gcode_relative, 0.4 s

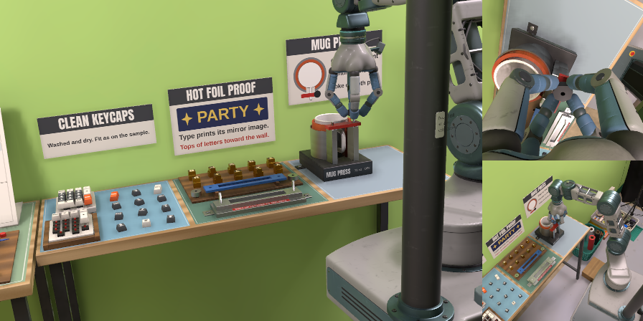R 533 -121 1011, 0 0 -100, -87 50 0, 23, tips 0 -21 157, 21 0 157, 0 21 157, -21 0 157. Camera -628 640 1351, 88 -35 -31, -39 -92 -7

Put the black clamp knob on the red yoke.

G91 G1 X0.0 Y-0.1 Z-5.2 A0.0 B0.0 C0.0 S8.4
